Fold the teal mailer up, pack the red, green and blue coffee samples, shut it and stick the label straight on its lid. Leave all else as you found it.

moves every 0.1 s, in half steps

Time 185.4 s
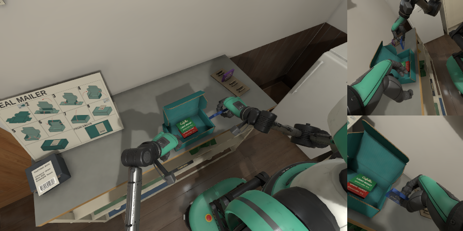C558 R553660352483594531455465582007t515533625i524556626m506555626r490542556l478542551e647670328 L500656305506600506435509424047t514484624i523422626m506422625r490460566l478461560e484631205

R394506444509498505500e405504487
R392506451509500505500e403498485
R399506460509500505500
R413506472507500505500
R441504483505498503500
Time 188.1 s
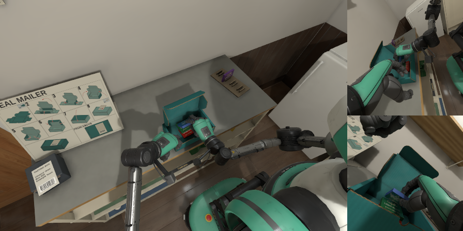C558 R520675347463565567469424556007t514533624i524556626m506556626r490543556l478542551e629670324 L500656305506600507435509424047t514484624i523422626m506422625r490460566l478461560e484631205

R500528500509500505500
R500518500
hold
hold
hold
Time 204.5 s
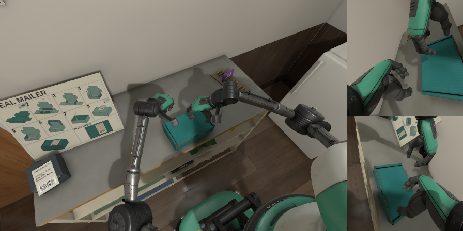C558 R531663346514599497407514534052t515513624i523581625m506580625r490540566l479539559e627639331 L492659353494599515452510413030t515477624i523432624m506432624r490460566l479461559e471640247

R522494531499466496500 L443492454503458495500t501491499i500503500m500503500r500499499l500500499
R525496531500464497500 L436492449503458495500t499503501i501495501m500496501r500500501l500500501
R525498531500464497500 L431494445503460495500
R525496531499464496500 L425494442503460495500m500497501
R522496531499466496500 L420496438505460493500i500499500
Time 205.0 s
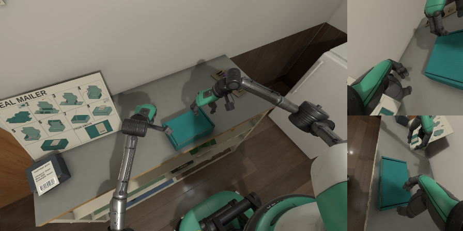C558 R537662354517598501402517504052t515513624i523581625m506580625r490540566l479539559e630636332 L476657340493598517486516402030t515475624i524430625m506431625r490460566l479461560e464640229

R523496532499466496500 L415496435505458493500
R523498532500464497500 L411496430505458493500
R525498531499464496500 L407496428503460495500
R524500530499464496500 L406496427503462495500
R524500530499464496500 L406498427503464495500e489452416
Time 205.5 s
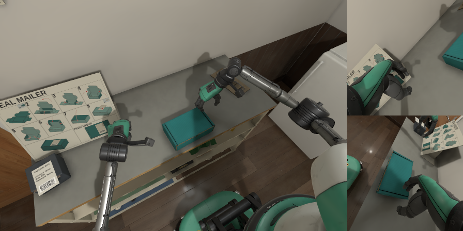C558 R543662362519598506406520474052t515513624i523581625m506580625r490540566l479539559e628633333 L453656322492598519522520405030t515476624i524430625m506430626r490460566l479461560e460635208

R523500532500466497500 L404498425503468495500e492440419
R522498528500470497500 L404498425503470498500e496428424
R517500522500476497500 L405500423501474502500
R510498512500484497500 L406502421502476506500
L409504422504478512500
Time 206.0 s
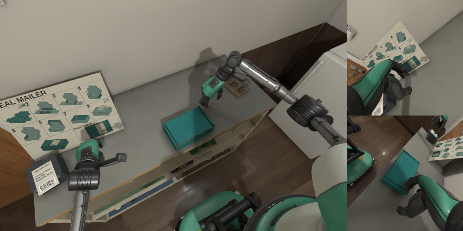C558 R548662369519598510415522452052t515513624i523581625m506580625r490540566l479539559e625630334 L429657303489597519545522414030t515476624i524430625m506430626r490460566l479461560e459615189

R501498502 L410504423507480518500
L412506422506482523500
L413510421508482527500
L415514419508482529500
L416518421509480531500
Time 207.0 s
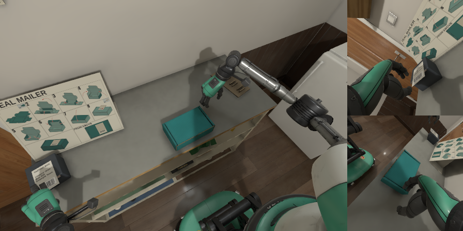C558 R548662369520597511415522452052t515513624i523581625m506580625r490540566l479539559e624630334 L388664268438575523549560437030t515476624i524430625m506430626r490460566l479461560e465601177

L484542512524496527500
L488538520523502520500
L493524516517502512500
L496512508
hold
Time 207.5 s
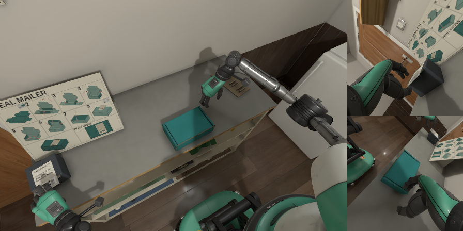C558 R548662369520597511415522452052t515513624i523581625m506580625r490540566l479539559e625630334 L385672272427560534539577449030t515476624i524430625m506430626r490460566l479461560e461611183

hold
hold
hold
L498500501
L492506509
L485512520
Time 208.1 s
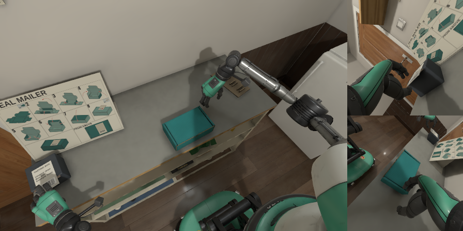C558 R548662369520597511415522452052t515513624i523581625m506580625r490540566l479539559e625630334 L384672273427560534539576449030t515476624i524430625m506430626r490460566l479461560e461612184

L482512522
L482506522
L485500520
L488498517
L493498511
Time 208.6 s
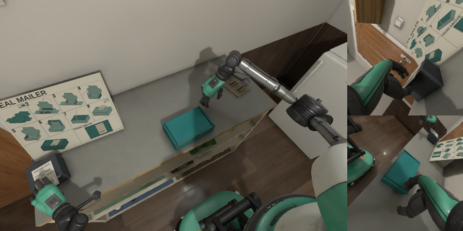C558 R548662369520597511415522452052t515513624i523581625m506580625r490540566l479539559e625630334 L380674278427560533539576449030t515476624i524430625m506430626r490460566l479461560e460616188

hold
hold
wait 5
L500498497t500496500i500505500m500506500
L502496496
L503496495t500496500i500505500m500506499
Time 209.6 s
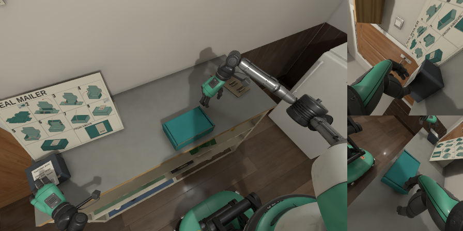C558 R548662369520597511415522452052t515513624i523581625m506580625r490540566l479539559e625630334 L380674278427560533539576449023t515473624i524434625m506435626r490460566l479461560e460616188

L505496496t500496500i500505500m500506499
L505498496i500505500m500505500
L503498495t500497500i500505500m500504500
L503498495t500497500i500505500m500504500
L503496495t500496500i500505500m500505500
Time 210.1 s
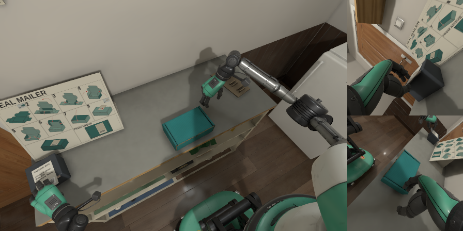C558 R548662369520597511415522452052t515513624i523581625m506580625r490540566l479539559e625630334 L381673277427560534539576449011t515468624i524442626m506442625r490460566l479461560e460615187

L505496496t500496500i500505500m500505500
Lt500496500i500506500m500505500
L502498496t500496500i500506500m500505500
L502498496t500496500
Lt500498499m500501499
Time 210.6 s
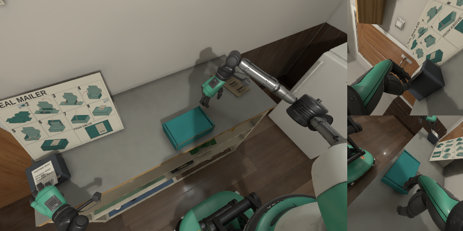C558 R548662369520597511415522452052t515513624i523581625m506580625r490540566l479539559e625630334 L382672276427560534539577449001t515464625i525447627m506449625r490460566l479461560e460614187

Lt501492497i498506497m500502498r500500498l500500498
Lt501486495i497509496m499505497r500500497
L502496499t501485494i497510495m499506497l501500497
L500486500t501485495i497510496m499507497r500500497
L500470500500500500500r500500497l501499497
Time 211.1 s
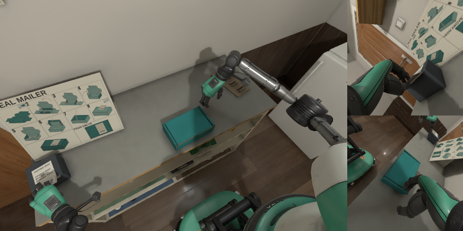C558 R548662369520597511415522452052t515513624i523581625m506580625r490540566l479539559e625630334 L381671276427560534539577449000t516461623i524448625m506450624r490460562l479461556e460614186

L502446499502500503500t501487495r500500497
L505424496508500507500m500507496r500500497l500500498
L516412498516500510500r500500497l500500498
L533416499520502512500
L567442513517506512500i498507497r499499498l500499498
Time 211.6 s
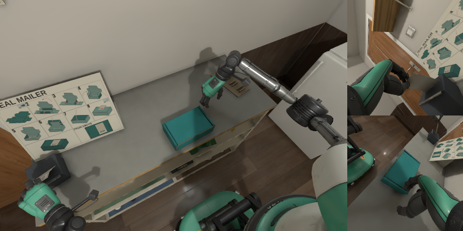C558 R548662369520597511415522452052t515513624i523581625m506580625r490540566l479539559e624630334 L386652276423550540533584457000t515461623i523449625m507451624r491460558l479460553e462607181

L595470526513508510500
L614490537509508508500
L617496540507508505500r500499499l500499499
L616498543505508503500
L615500544505506503500
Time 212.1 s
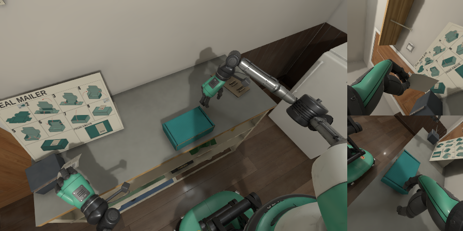C558 R548662369520597511415522452052t515513624i523581625m506580625r490540566l479539559e624630335 L414649286424543548526589462000t515461623i523449625m507451624r490459557l478458551e463606180

L615500544504506502500t500487495r500499499
L615500544504506502500
L613498545502506503500
L613498548504506505500
L613500548504506502500
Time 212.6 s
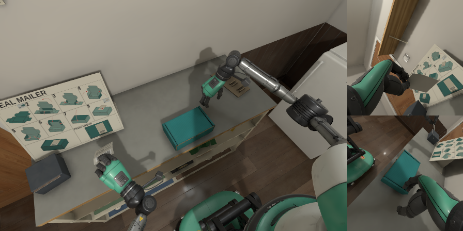C558 R548662369520597511415522452052t515513624i523581625m506580625r490540566l479539559e624630335 L443649298425539553522590463000t515461623i523449625m507451624r490458556l478458551e460615187

L612502551504504502500e490566564
L611500552505502503500e494572579
L611500555505502503500
L611506555504502502500
L611508555504500502500
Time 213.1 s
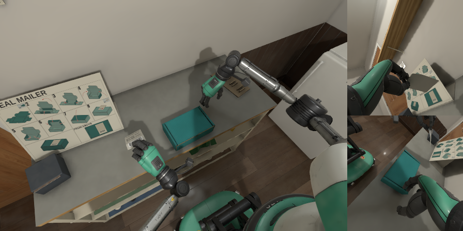C558 R548662369520597511415522452052t515513624i523581625m506580625r490540566l479539559e625630335 L470649311425536556519592467000t515461623i523449625m507451624r490458556l478458551e460634207

R502500499 L612510554505500503500i499506498m499508496r500499500e537578601
L609512553505500503500e547568601
L609514556505502503500e556562599
L609518556504502502500e572568586
L609520556504502502500e589578567
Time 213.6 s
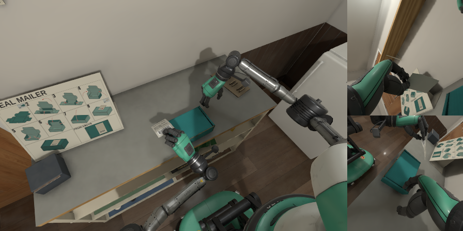C558 R548662369520597511415522452052t515513624i523581625m506580625r490540566l479539559e625630335 L498653325424532557517594470000t515461623i524449625m507451624r490457556l478458551e472653232

L608520555504500502500e600572558
L608522555e605562554
L605522554502502503500e604548550
L590520548
L570516536503502500500t500488496m498508495
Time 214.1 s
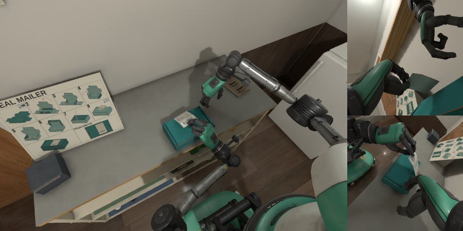C558 R548662369520597511415522452052t515513624i523581625m506580625r490540566l479539559e625630335 L522658339423529557515595473000t515461623i524449625m507451624r490457556l478458551e498667246

L539508520
L515504506
hold
hold
hold
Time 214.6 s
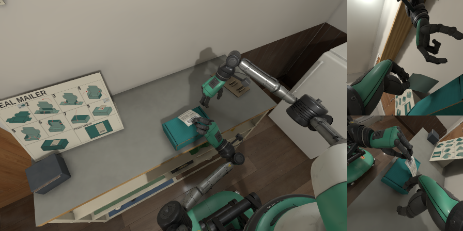C558 R548662369520597511415522452052t515513624i523581625m506580625r490540566l479539559e625630335 L526659340424529558516595473000t515461624i524449625m507451624r490457556l478458551e503667248

R466500489 L497506500495506509500
R430502477 L495512497491510517500
R400506462 L493520495491508517500
R395512456e427492492 L497524493495506509500
R412524458 L502528490
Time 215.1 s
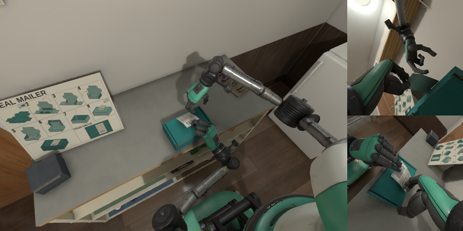C558 R529664361520597511416523451052t515513624i523581625m506580625r490540566l479539559e612629333 L525663340424524560504594467000t515461624i524449625m507451624r490457556l478458551e499667246

R435534467 L507530487
R465528479 L510528487
L507524489
L505520493
L503518495
